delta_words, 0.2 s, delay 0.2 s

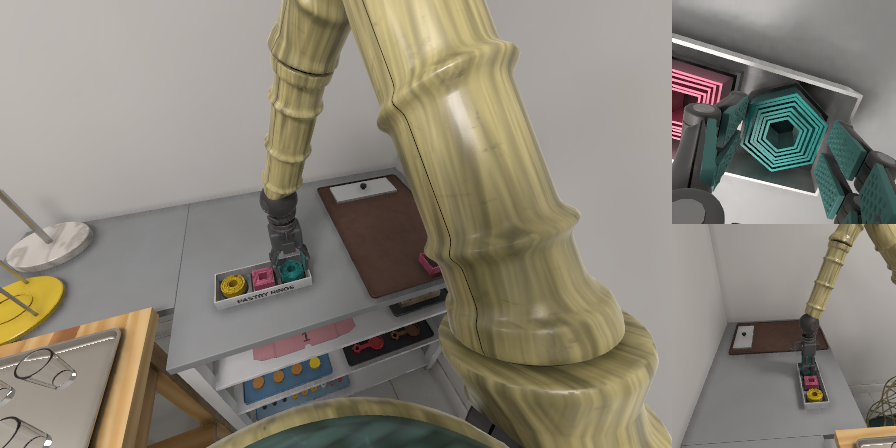R -132 586 496, 1 100 -1, 95 -1 32, 67. Base. Head -24 41. Camera 1479, 0 66 75, 100 0 0

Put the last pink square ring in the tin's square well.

R right 2 up 14 cw 1 B500500500
